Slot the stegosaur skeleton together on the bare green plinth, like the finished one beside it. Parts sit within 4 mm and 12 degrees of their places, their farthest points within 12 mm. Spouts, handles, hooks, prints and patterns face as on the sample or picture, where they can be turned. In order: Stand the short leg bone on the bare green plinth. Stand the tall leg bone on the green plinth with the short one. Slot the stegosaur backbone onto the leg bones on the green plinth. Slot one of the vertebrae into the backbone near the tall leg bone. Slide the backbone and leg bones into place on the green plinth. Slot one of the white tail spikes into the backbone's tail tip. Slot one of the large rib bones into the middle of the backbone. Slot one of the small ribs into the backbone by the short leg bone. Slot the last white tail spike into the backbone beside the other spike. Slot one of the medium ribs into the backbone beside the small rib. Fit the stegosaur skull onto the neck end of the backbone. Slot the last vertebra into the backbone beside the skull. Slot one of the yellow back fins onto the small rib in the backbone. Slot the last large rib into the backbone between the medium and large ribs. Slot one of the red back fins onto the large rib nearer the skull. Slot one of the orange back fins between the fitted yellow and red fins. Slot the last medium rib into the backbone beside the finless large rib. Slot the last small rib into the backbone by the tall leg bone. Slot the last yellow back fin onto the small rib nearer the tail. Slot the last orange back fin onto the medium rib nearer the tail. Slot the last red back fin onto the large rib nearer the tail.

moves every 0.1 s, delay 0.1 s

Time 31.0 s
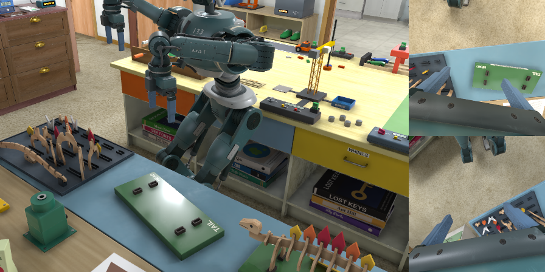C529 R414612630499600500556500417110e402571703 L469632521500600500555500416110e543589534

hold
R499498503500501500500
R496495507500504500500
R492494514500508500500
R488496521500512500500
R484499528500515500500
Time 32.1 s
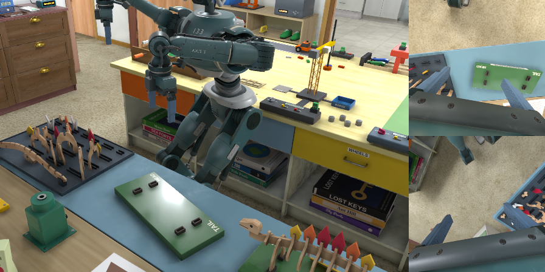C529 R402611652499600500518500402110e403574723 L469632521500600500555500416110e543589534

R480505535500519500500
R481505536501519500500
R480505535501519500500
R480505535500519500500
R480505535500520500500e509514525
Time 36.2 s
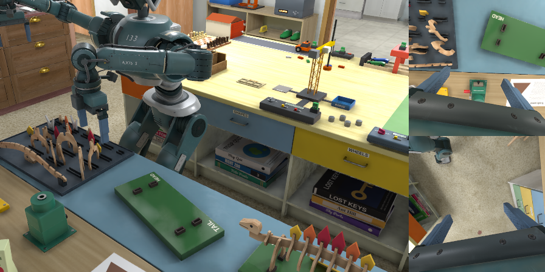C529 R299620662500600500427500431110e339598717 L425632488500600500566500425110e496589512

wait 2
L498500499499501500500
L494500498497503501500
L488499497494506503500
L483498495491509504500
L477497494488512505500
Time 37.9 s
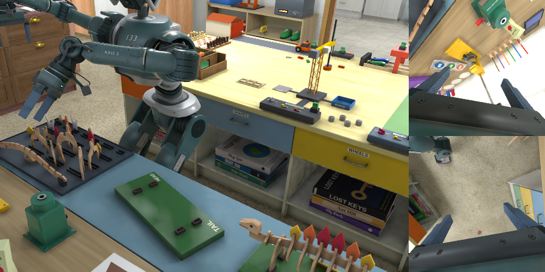C529 R299620662500600500427500431110e339598717 L384619484450572451511449415110e486589510

L461473519471526512500
L463473527471527512500
L465473537471528512500e497508498
L468474548471530512500e495504499
L472477560472533512500e493504499
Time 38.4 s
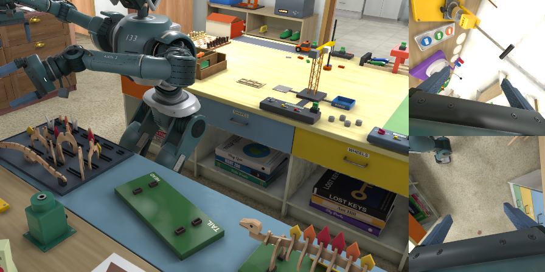C529 R299621662500600501427500431110e339598717 L362604497413527459493410456110e485592509

L477480570474535511500e492506498
L483486578476537510500e489506498
L490493582478539508500e487505498
L499502581480539504500
L506510576482537500500e483503499
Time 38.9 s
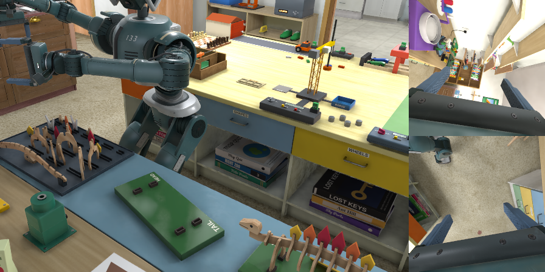C529 R299621662500600500427500431110e339598717 L352595534401501516500400504110e480594508

L513518569483535496500e481502500
L517527560483533491500e480502500
L521534548482530488500e479502501
L523539536480527485500e480502501
L524543524479523484500e480502502
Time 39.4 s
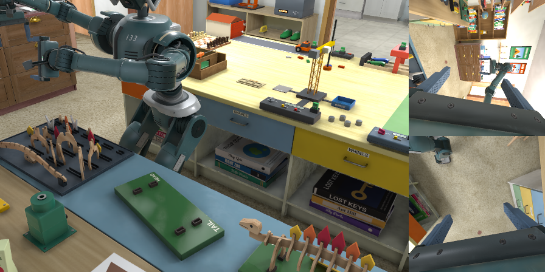C529 R299620662500600500427500431110e339598717 L358604566425519564503405532110e470595508

L524544512477519483500e481503502
L523543501477515482500e481501503
L521539492476511482500e483500503
L518536485476508483500e484501503
L516531479476505484500e484503503
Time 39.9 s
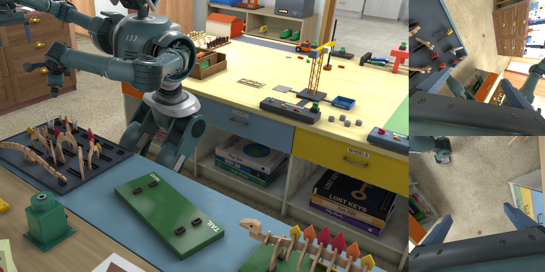C529 R299620662500600500427500431110e339598717 L370627573462563568495426567110e460596509

L514525475477502486500e486503503
L512520473478500487500e488501503
L509516473480499488500e486501504
L507511474481498490500e489502503
L507508476483497492500e490503503
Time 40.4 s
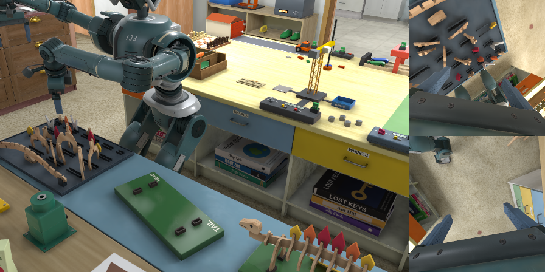C529 R299620662500600500427500431110e339598717 L377640561486592536484462591110e453598511

L506504478485496493500e493502502
L505502480487496494500e491501503
L503501484489497495500e494500502
L503501488491497496500e494502502
L502500491494498498500
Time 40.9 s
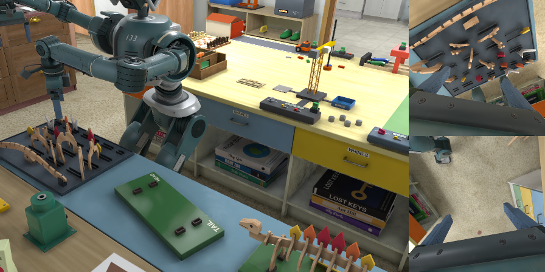C529 R299620662500600500427500431110e339598717 L380643549498600507475493597110e449599512

L501500494496499499500
hold
hold
L500498500
L500497500
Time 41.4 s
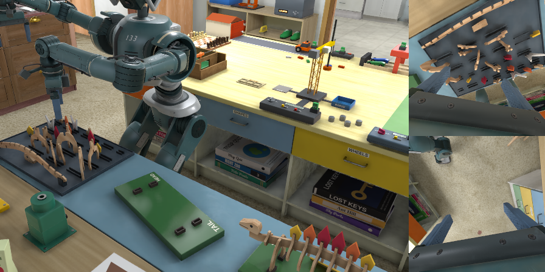C529 R299621662500600500427500431110e339598717 L381644546500600500473500596110e448599513

L500500500
L501505501500500500460
L501510501500500500460
L501513500500500500460
L500515500500500500460
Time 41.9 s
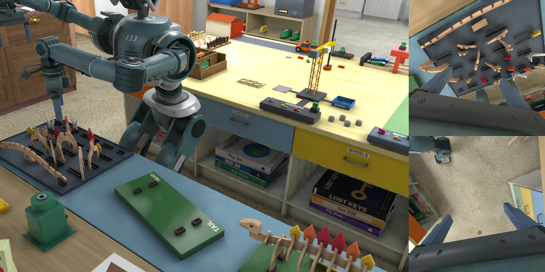C529 R299620662500600500427500431110e339598717 L381645546500600500473500596098e448599513

L500516500500500500460
L500517500499500500460
L501517500499499500460
L500516500500500500460
L501514500500500500462
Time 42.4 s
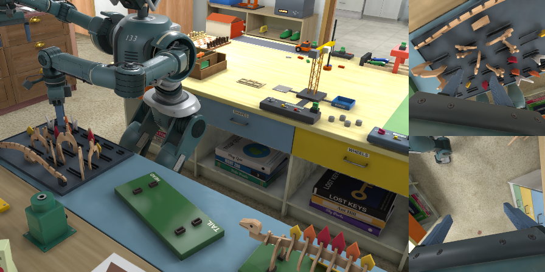C529 R299620662500600500427500431110e339598717 L381652546500600499473501596057e448603512

L500512500
L500511501
L500509501
L500508500
L500506500
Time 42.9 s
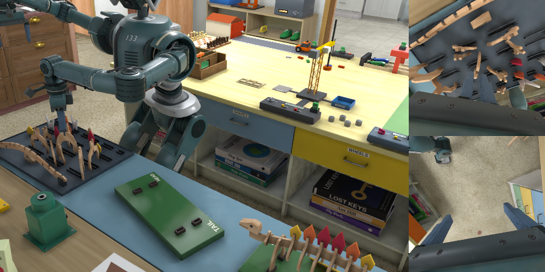C529 R299621662500600500427500431110e339598717 L381660546500600499472501596015e448606512

L500504500
L500502500
hold
hold
hold
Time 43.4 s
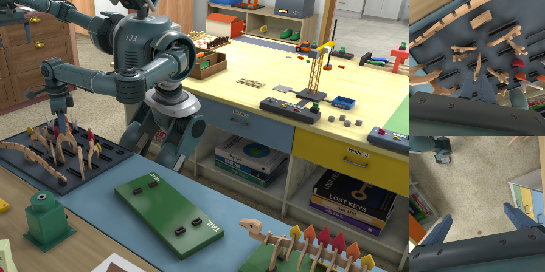C529 R299621662500600500427500431110e339598717 L381662546500600499472501596015e448607512

L500503500
L500506501501501500500
L500510501
L500512500
L500513500
L500513500
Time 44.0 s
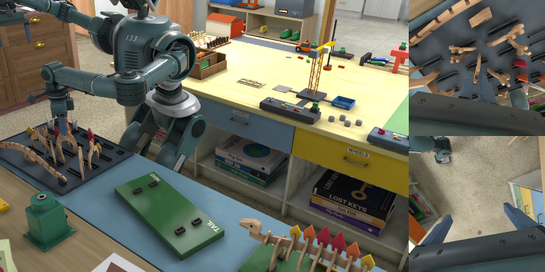C529 R299620662500600500427500431110e339598717 L381665547500600500473500596015e448609512

L500510500
L500506500
L500502500
hold
L500500500500500500485
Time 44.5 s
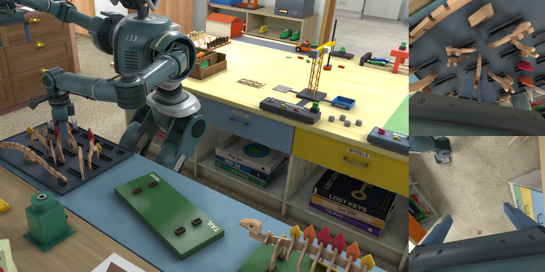C529 R299620662500600500427500431110e339598717 L381670547500600500473500596015e448612512

hold
hold
hold
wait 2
L500493500
L500485500
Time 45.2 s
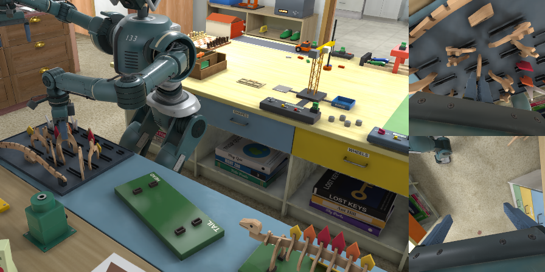C529 R299621662500600500427500431110e339598717 L381670547500600500473500596005e448612512

L500473500
L501464499
L507456495500499500500
L514455490500497500500
L525461483500496500500
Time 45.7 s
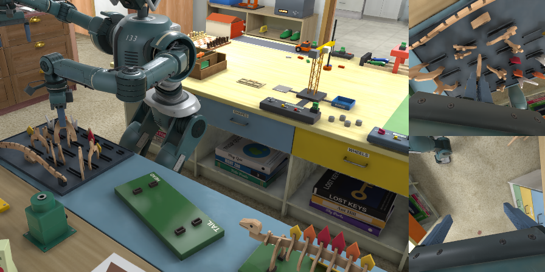C529 R299621662500600500427500431110e339598717 L382657546500600500473500596005e450605511

L535471476500495500500
L541482472500494500500
L543489470500493499500
L544495470500493499500
L545499470500494499500
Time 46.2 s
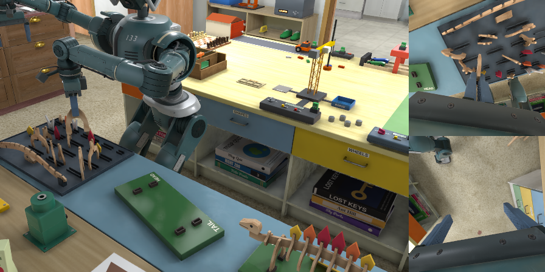C529 R299620662500600500427500431110e339598717 L398641535499600500465500594005e470600507

L545502469500494499500e551502504
L545503469500493499500
L544503470500493500500
L545504470500494500500
L544505469500494500500
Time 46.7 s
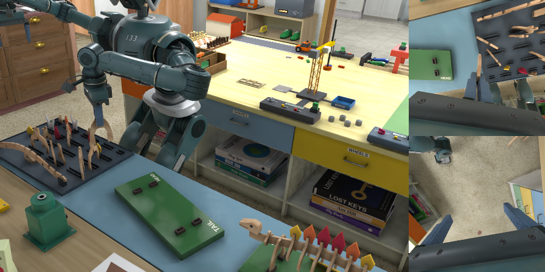C529 R299621662500600500427500431110e339598717 L421641518500600500453500588005e497602509

L544507469500493499500
L544510470499493499500
L543514471499494500500
L539519473500494500500
L535523476500495500500
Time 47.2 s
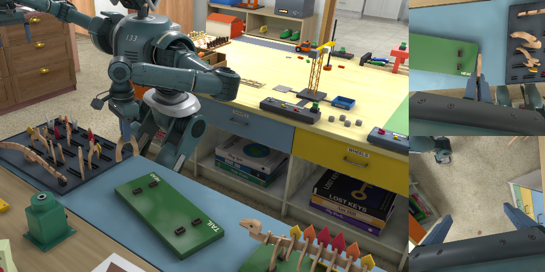C529 R299621662500600500427500431110e339598717 L446646500500600500443500582005e518606519

L526526482499496499500
L517526489
L508522494500499500500
L504516498
L502509500
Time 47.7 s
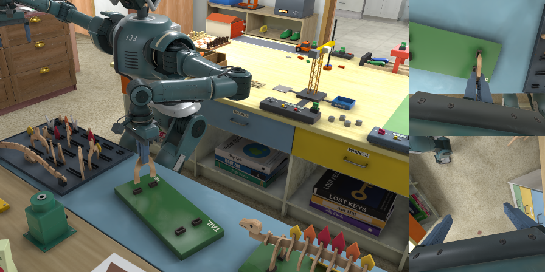C529 R299621662500600500427500431110e339598717 L458659492500600500438500578005e526608524

hold
L499500500
hold
hold
hold
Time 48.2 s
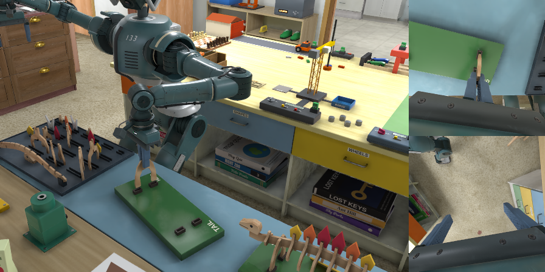C529 R299621662500600500427500431110e339598717 L458661492500600500438500578005e526608525

L499501499
L498503498
L498506498
L499508499
L500508500
L501507501
